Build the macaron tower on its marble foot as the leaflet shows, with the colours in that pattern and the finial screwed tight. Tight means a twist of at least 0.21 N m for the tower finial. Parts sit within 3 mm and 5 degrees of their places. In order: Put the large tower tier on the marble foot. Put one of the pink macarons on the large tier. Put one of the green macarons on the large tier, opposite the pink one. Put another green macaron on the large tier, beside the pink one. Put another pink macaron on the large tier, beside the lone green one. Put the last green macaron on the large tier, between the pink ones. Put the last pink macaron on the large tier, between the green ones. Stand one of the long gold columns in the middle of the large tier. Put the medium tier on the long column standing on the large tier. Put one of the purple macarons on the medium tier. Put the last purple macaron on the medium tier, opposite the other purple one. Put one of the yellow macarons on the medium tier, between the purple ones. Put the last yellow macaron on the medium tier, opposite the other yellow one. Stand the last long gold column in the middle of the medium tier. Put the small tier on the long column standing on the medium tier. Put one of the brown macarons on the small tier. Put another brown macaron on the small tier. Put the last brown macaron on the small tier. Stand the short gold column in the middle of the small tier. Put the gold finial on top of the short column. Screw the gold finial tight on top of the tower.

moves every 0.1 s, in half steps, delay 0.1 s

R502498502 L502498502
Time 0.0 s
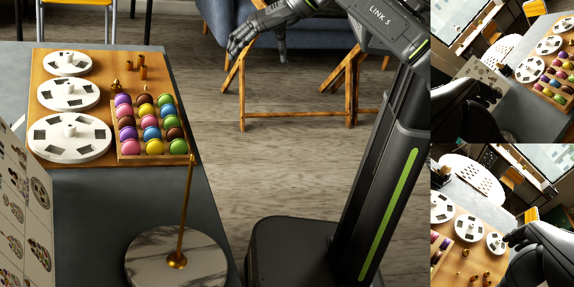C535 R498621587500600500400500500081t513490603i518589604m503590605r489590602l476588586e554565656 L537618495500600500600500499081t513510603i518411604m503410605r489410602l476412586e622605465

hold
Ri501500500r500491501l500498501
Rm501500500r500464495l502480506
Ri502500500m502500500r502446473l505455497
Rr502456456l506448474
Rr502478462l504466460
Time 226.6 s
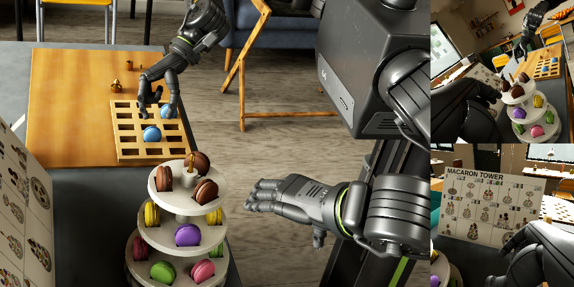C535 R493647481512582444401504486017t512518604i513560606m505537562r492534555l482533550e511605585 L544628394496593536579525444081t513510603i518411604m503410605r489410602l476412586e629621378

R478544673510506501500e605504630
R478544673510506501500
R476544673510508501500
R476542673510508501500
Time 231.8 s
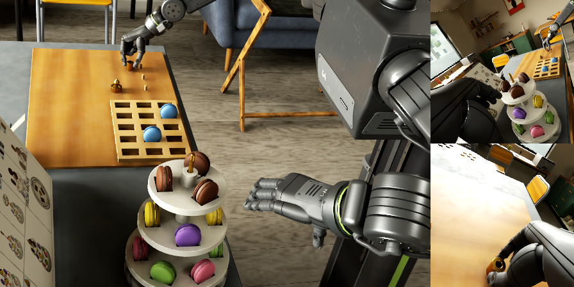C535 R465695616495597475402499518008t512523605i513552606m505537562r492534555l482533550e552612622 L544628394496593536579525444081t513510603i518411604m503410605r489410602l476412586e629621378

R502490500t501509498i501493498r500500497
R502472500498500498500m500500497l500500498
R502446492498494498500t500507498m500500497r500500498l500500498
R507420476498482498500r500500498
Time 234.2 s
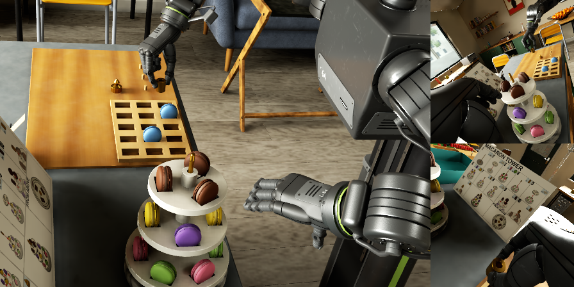C535 R492647508518596479418503442008t513524604i513551606m505537556r492534550l482534546e524604604 L544628394496593536579525444081t513510603i518411604m503410605r489410602l476412586e629621378

R541444342498482502500
R543444342498482502500
R541444342498482502500e445460351
R541444342498482502500
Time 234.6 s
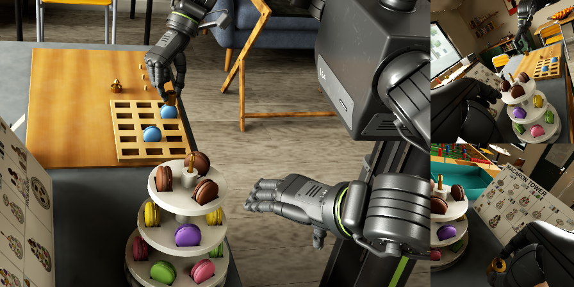C535 R499639482520596481425503434008t513524604i513551606m505537556r492534550l482534546e510598582 L544628394496593536579525444081t513510603i518411604m503410605r489410602l476412586e629621378

R539446342498482502500
R539446342498482504500
R537454352498482504500
R534466364498480504500e508480364
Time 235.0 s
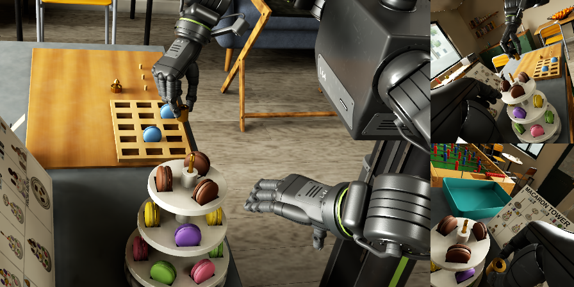C535 R505630457521596484432502426008t513524604i513551606m505537556r492534550l482534546e505592557 L544628394496593536579525444081t513510603i518411604m503410605r489410602l476412586e629621378

R528486393498480504500e510496394
R518510429498480502500e506512430
R508520462498486502500e502520462
R503518486e499518486
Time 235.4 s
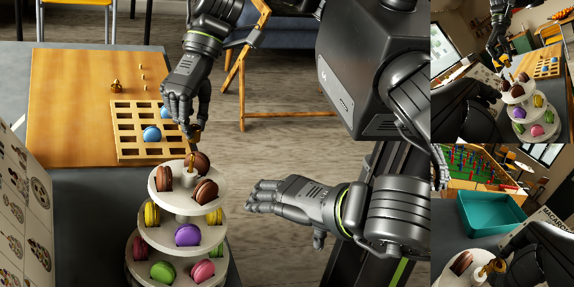C535 R510627437521597486441502419008t513524604i513551606m505537556r492534550l482534546e506591538 L544628394496593536579525444081t513510603i518411604m503410605r489410602l476412586e629621378

Re500508494
R502502502498498500500
hold
hold
